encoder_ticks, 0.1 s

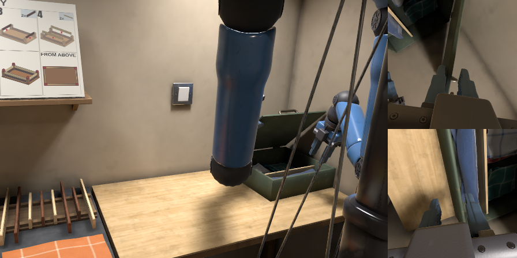R joints 33 -13 133 11 -103 -120, 360 -348 171, 32 1 -95, 95 2 32, 41. L joints -31 11 99 43 -52 90, 527 -188 268, 39 -86 -33, 72 6 69, 23. Torso joints 755. Base. Camera -424 577 549, 85 -45 -26, -45 -89 5
2419,1897,3560,2169,870,685,41,1701,2174,3169,2541,1456,3071,23,755,0,0,2048

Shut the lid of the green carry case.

2419,1897,3559,2168,871,686,41,1683,2135,3174,2550,1503,2989,20,755,0,0,2048
